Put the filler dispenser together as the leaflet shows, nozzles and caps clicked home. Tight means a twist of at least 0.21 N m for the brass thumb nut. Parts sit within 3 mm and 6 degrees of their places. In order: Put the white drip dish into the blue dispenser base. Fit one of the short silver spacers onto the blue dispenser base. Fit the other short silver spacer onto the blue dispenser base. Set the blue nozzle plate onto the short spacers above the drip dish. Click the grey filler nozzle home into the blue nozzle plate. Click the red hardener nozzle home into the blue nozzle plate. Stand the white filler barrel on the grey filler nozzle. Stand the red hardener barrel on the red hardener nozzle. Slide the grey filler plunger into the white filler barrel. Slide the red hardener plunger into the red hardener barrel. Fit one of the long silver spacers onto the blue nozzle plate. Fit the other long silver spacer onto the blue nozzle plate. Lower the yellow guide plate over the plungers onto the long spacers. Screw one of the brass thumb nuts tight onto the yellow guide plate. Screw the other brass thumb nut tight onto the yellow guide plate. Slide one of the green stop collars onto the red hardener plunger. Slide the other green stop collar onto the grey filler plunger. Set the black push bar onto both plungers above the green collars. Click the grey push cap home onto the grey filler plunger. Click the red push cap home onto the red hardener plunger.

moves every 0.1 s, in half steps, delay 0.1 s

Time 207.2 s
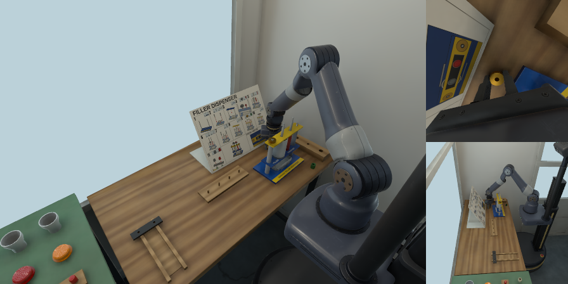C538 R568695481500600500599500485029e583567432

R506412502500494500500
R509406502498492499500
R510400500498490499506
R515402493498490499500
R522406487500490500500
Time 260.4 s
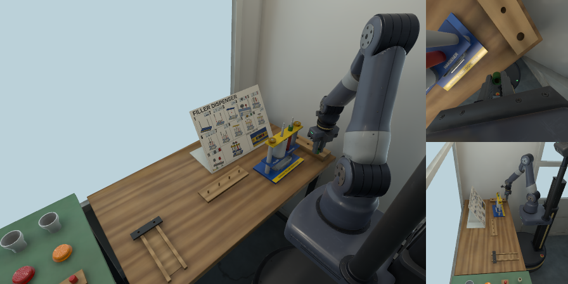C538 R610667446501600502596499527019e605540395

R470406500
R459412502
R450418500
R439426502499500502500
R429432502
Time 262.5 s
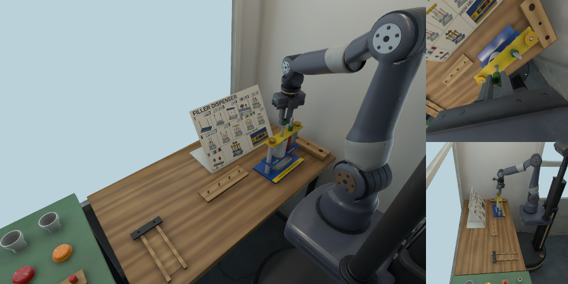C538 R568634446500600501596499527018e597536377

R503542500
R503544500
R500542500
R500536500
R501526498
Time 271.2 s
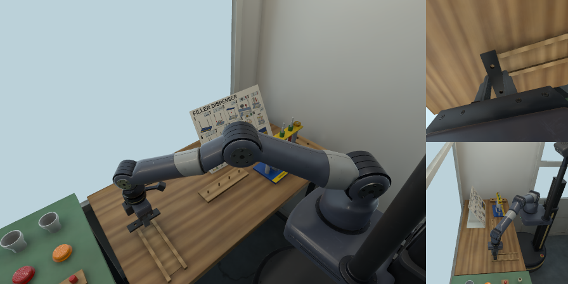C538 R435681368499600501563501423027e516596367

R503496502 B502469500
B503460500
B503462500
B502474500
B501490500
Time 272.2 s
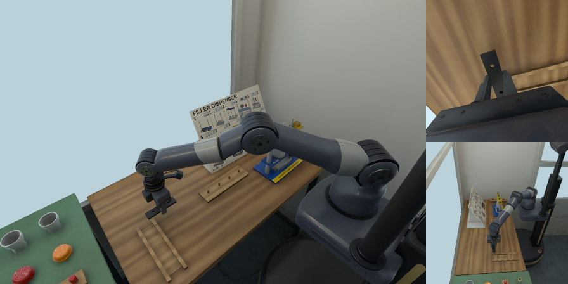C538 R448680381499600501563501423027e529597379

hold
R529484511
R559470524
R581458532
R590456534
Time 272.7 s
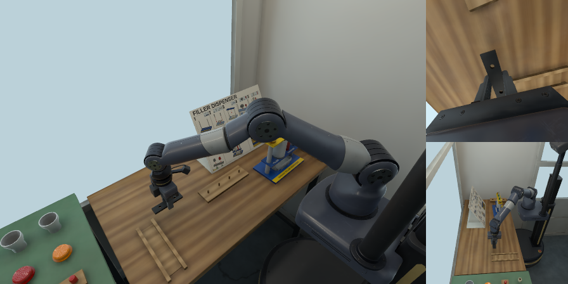C538 R456677384499600501563501423027e533587381

R591454535
R593456536
R591458535
R590456536
R590456536501498498500
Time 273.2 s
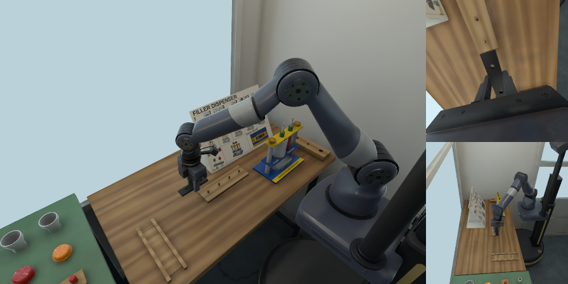C538 R480665394498600501563502423027e550563385

R590456536
R590456536
R590456536498500499500
R590458536
R590458536
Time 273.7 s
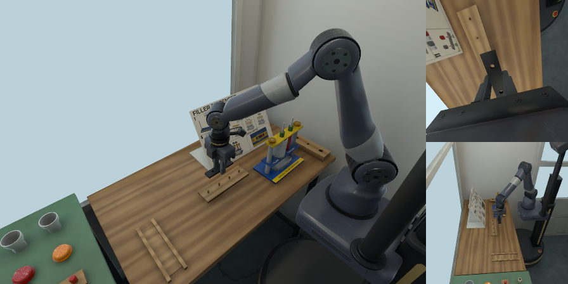C538 R504654405499600501564501423027e570548388

R588456535
R590456536501498498500
R592456538
R590458536
R590456536
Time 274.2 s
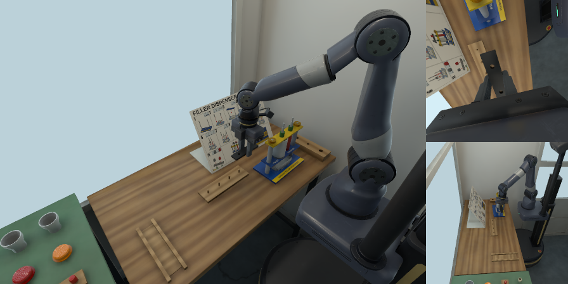C538 R528642415499600501565501424027e592538387

R589456538
R589458538
R588460540
R588460542
R586464546
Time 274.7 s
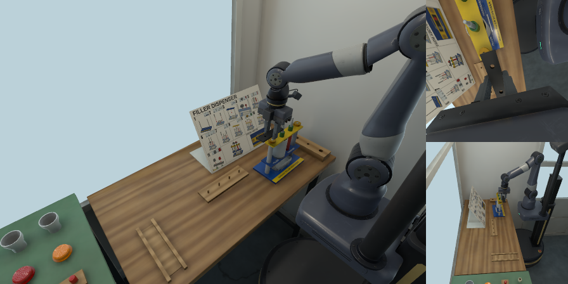C538 R553631425499600501565501424027e612535380

R586470556
R580482564501498498500
R560502574
R540520581
R523528574
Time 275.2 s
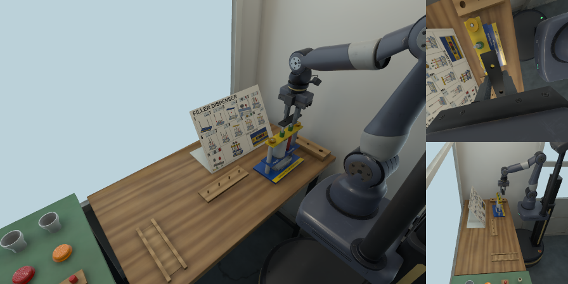C538 R573628444499600501565501424027e615535379

R511528556
R503516532500500500500
hold
hold
hold
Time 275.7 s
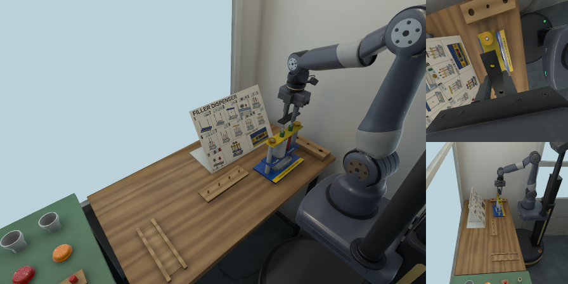C538 R574632451500600501565501424027e611535386

hold
hold
R499500502
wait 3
R501508498500500500490
R503518500
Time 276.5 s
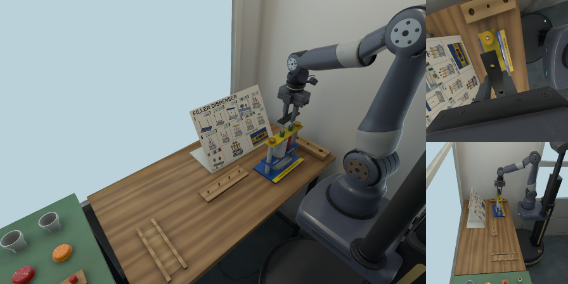C538 R574633451500600501565501424027e611535386

R503522500
R501522498
R500522500
R500520500
R502512501
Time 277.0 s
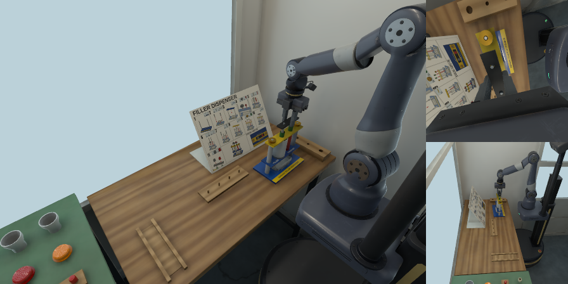C538 R574638452500600501565501424026e609536388

hold
hold
hold
R501500498500500500515
hold
hold
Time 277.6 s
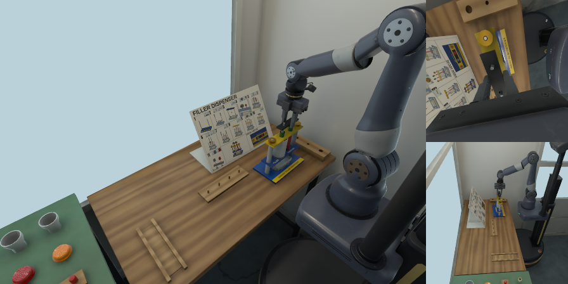C538 R574639451500600501565501424034e609536389

hold
R502484504
R504458508
R507440518498502499500
R509440529497506500500
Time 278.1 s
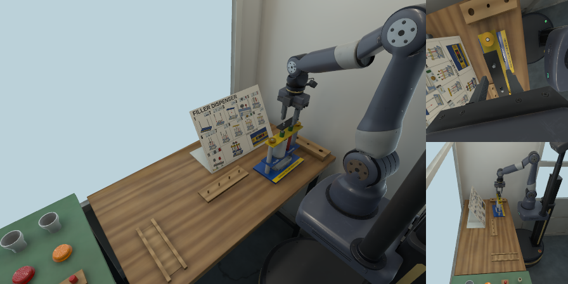C538 R575633453500600501565501424041e610536387

R509448552497510500500
R508458573497512500500
R502474591497512500500
R496494599499514502500
R494508602499514502500
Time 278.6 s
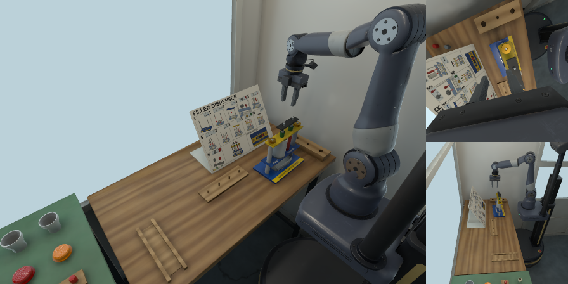C538 R576622471499600498557499418041e608537396

R493516601499514502500
R491522600500512503500
R489526599500512503500
R488530598500514503500
R489536596500514503500
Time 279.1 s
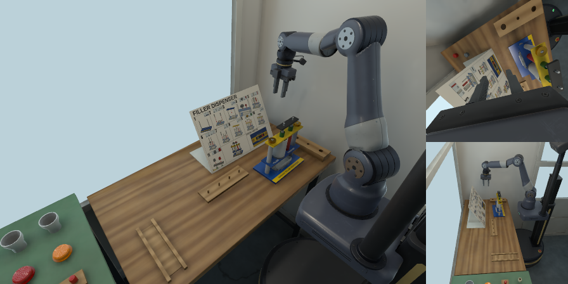C538 R573629501497600497545499411041e600550426

R490540592500512503500
R490542587500512503500
R491542580500512503500
R493542570502510501500
R493550564502508501500
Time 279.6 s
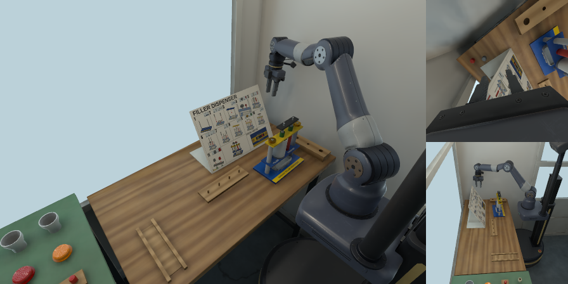C538 R570640524494600496535499406041e596569446

R491560566500510503500
R491570563500510503500
R493572550500506503500
R492568534
R492566524502502504500
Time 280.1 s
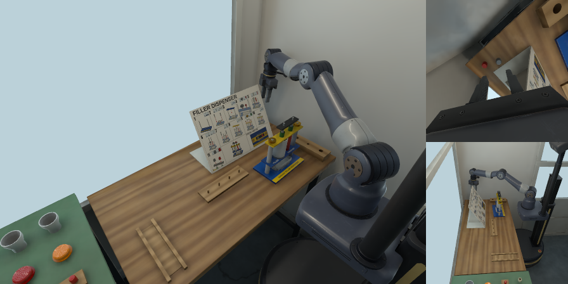C538 R567657539492600496529498404041e594590459

R491568516502500504500
R490570510499498504500
R488568499500492507500
R489570487500488510500
R491560478498486513500
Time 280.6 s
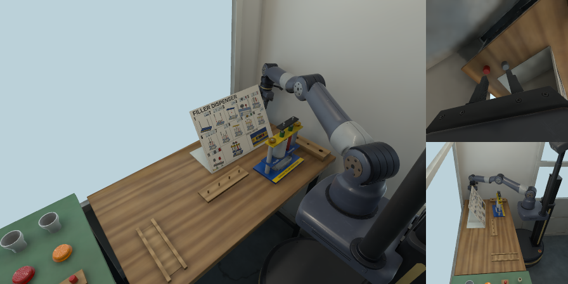C538 R564676541488599495533500405041e593604463

R493550472497484515500
R496534475497488510500
hold
hold
hold
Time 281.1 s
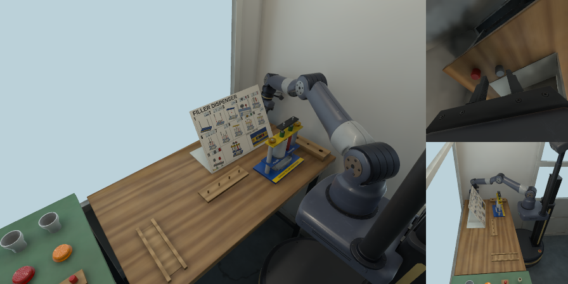C538 R563686537480598492541501409041e594603464

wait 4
R501500496
hold
R501498498
hold
R500500497
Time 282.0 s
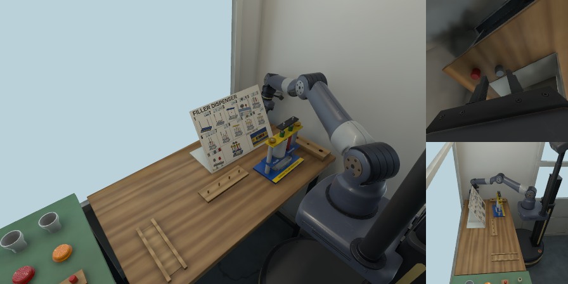C538 R563686537480598492541501409041e594603464

R497516490500498503500
R496532485
R497534488
R494528491
R496516495
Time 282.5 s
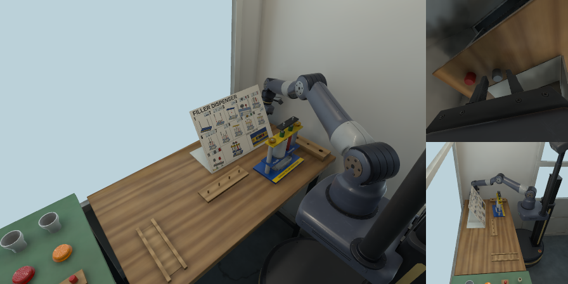C538 R562692535479597492542501409041e594603464

hold
hold
R501498498500500500460
R501498498500500500460
R501498498500500500465
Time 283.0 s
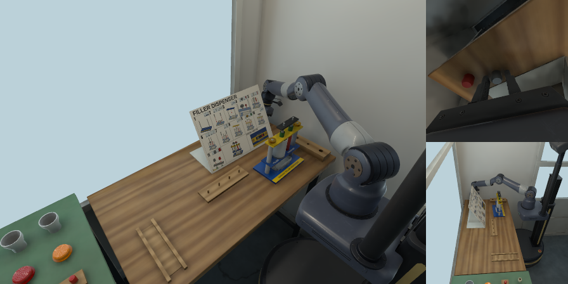C538 R562694534479597491542501409026e594604464

hold
hold
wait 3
R503470510501502498506
R505442521502504497500
R505428526504506495500
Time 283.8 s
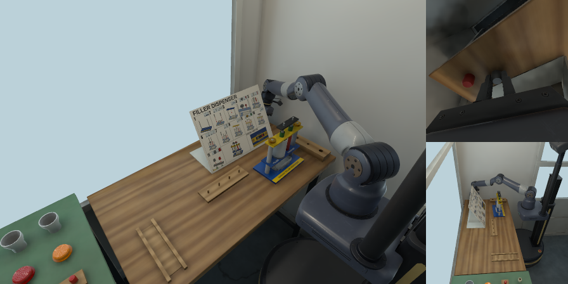C538 R562692535480598492542501409022e594604464

R503428527502508494506
R502426524503508492500
R504426515505506494500
R506422505
R511422496501500498500
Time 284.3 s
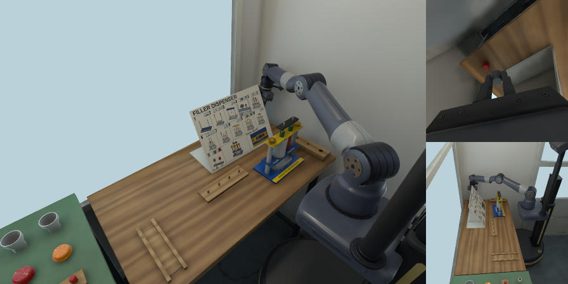C538 R563672542485599496536502407022e593602463

R512424484501496498500
R513426475500492500500
R514430463499488502500
R516438455498486503500
R516442445498482503500
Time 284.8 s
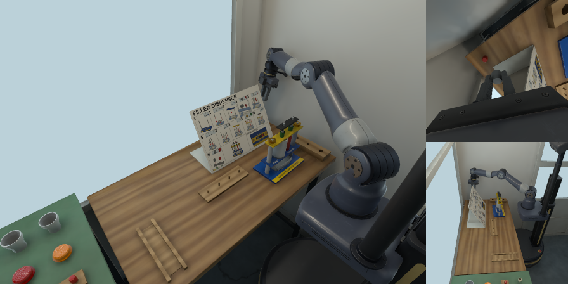C538 R566652537485599496540502409022e595587458

R516448437497482500500
R514456433497482500500
R513460428497480500500
R511462414496476502500
R508462402496474502500
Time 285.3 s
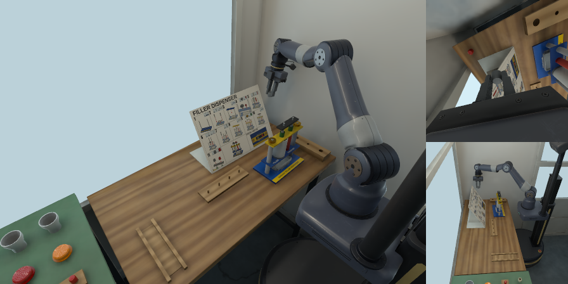C538 R570639520485598492556501417022e599566445

R505466395497474500500
R504468394497474500500
R501470391497474500500
R499472390497474500500
R496472390499474502500
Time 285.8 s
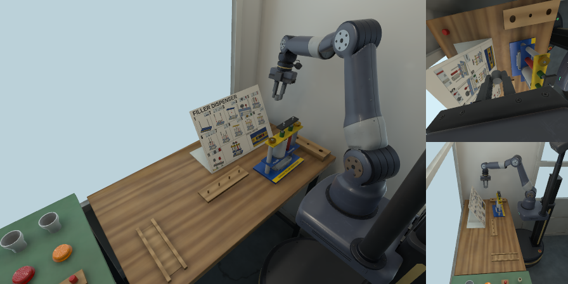C538 R572630492487598486574501433022e602548423

R495472389499474502500
R492476390497476500500
R492480392496476502500
R492488392496474502500
R494498401497476500500
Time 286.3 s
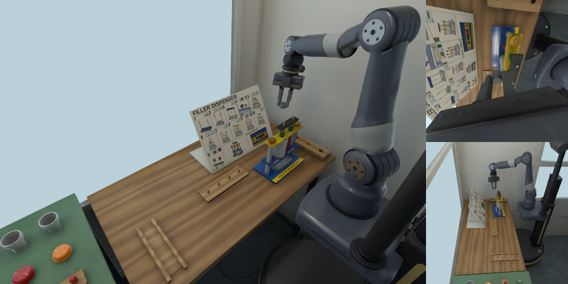C538 R570624459490598482589501455022e607537396

R496516428497484500500
R496532458499490502500
R499524482
hold
R500500500
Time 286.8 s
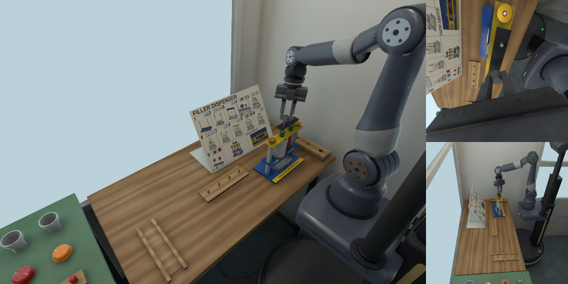C538 R569629445491598480594501466022e609536390

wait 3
R502500501
R500500503
R500500503
hold
hold
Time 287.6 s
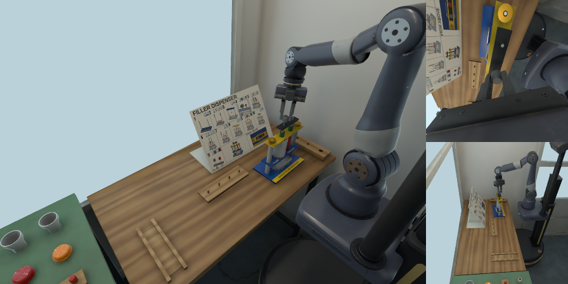C538 R569629446491598480594501465022e609536390

R500510500498500499490
R498522499
R498526499
R501522498
R503514500
hold
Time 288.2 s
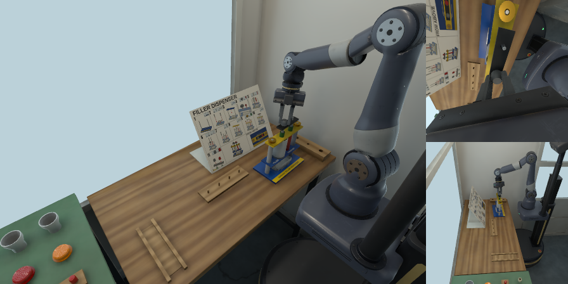C538 R568634446492597479594500465022e607537393

hold
R500510500
R501516498
R501520498
R501524498
R501526498500500497500
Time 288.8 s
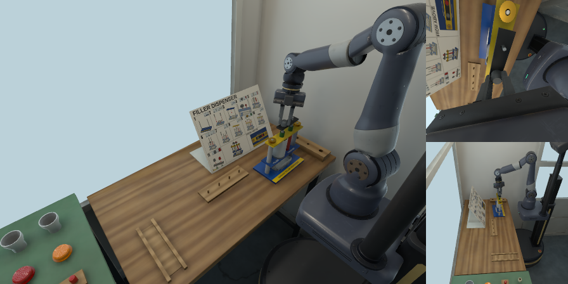C538 R568634446491597479594501465022e607537393

R501526498
hold
hold
R501516498
R501508498
R501502498
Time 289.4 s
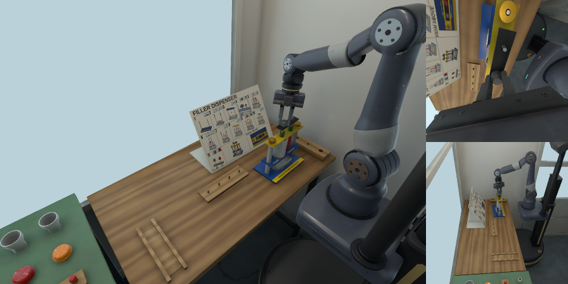C538 R568635446492597479594500465022e607537394

R501498498
hold
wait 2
R502498501500500500516
hold
hold
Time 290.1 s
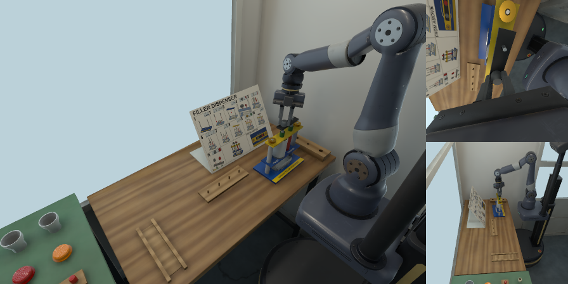C538 R568635446492597479594500465026e607537393

hold
hold
hold
R504486505
R508460516500498500500
R514448535503492500500
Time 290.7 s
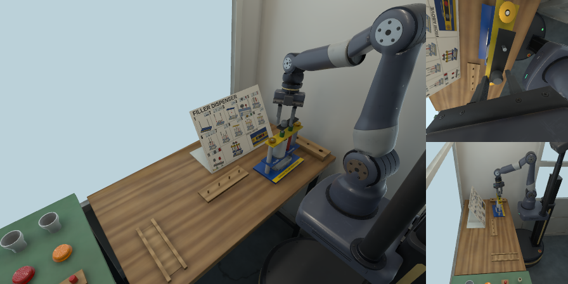C538 R569633446492597479594500465038e607537393

R521452555507484498500
R524468575510476497500
R530484591512470497500
R531502600514466498506
R528514600516466499500
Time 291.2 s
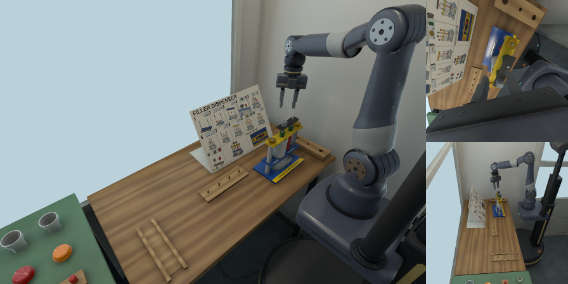C538 R575623466498599486599500485039e606539402

R525524601516466499500
R523532601516466499500
R519540599516466502500
R519546599516466502500
R514550595515466503500
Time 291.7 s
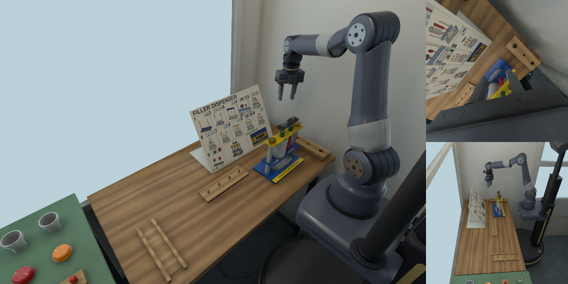C538 R580630491500600498599500514044e604544416

R509554596515468503500
R506556594514468505500
R500560592515468506500
R494558585515472506500
R488556578512474507500
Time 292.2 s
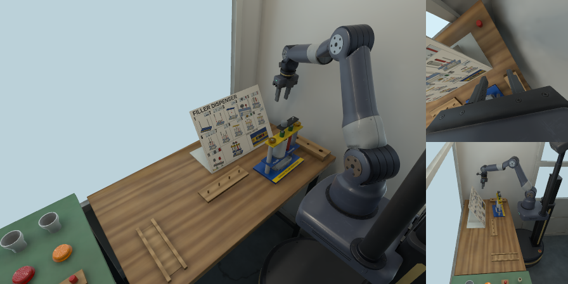C538 R582644517496599510590500544044e603556435

R482554569510478507500
R478552561510482507500
R474550553508486506500
R472550549506490505500
R470550545505494504500
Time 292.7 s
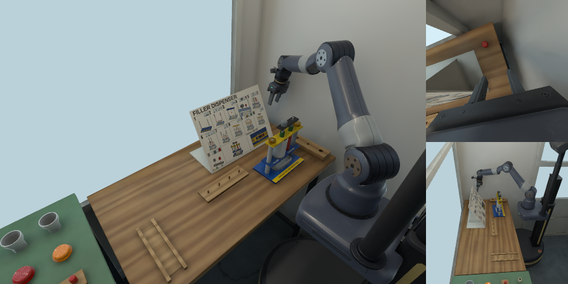C538 R577659535488598516580500561044e601571449

R468552543505494504500
R466552540505494504500
R466552537505494504500
R465552531506488505500
R462554524506478505500
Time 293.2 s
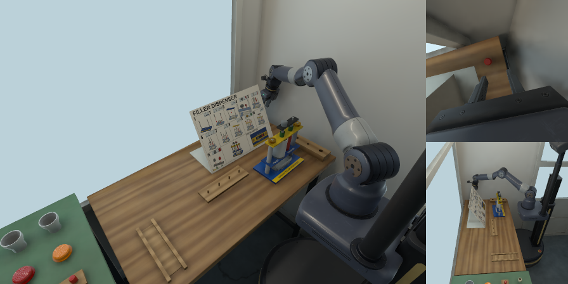C538 R568674547484597519576500565044e596589459

R463546513506474505500
R469536502506474505500
R479520495505480504500
R492508494
hold
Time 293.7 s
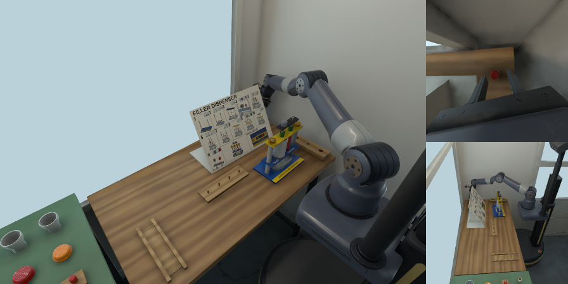C538 R559685550476595519559499580044e593600463

hold
hold
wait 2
R502496497
hold
hold
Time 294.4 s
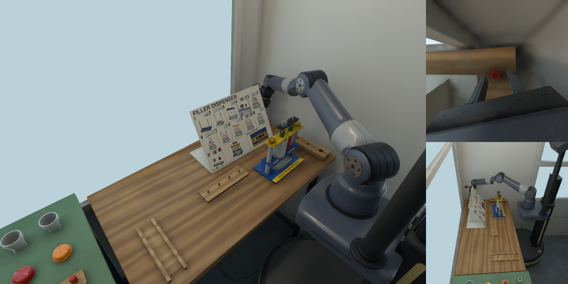C538 R559685550476595519560499580044e594600462

hold
R496518495
R493538492499500502500
R494540495
R494528501
hold
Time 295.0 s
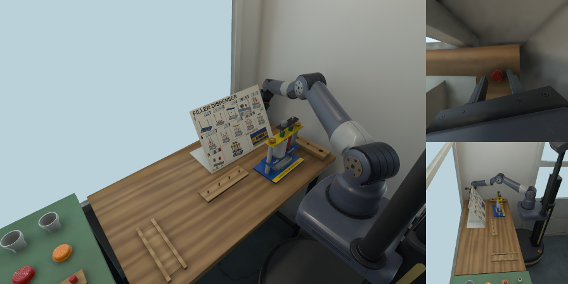C538 R558691550475595518560500580044e593603463

R500502500
R501498498
R501500498500500500460
R501498498500500500460
R501498498500500500460
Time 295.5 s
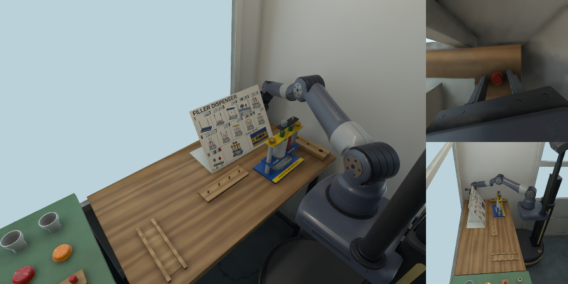C538 R558693550475595518560500580036e593605464

hold
hold
hold
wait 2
R508470503501504498506
R516442505500512497500
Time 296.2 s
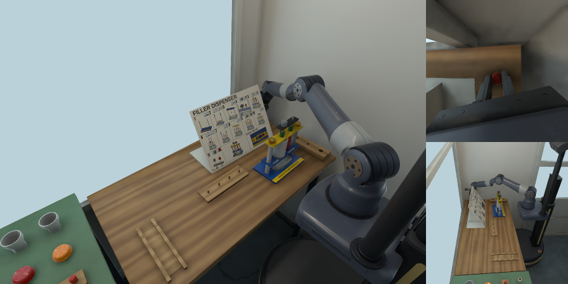C538 R558693550475595518560500580022e593605464

R529428501495520496500
R536432494494526495500
R540434482496524495506
R540438470496518495500
R537440463497512498500
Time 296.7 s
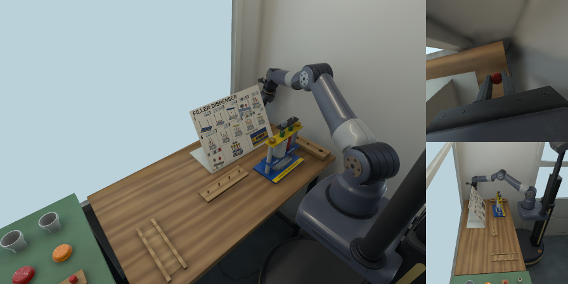C538 R566675548482596520574500567023e595592460

R536442457497506498500
R536444454498504499500
R534444453
R530444453
R527446450
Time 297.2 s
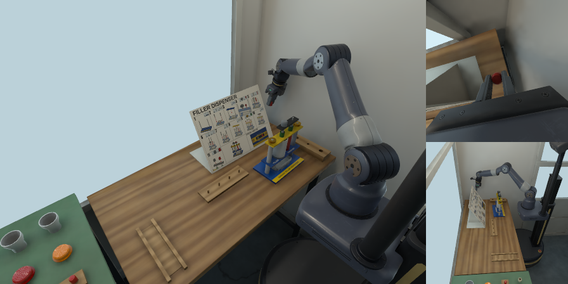C538 R577658536484597520577500563023e601569448

R523446445500498500500
R521446441500496500500
R518442431502494501500
R515438419502492501500
R510436408500492503500
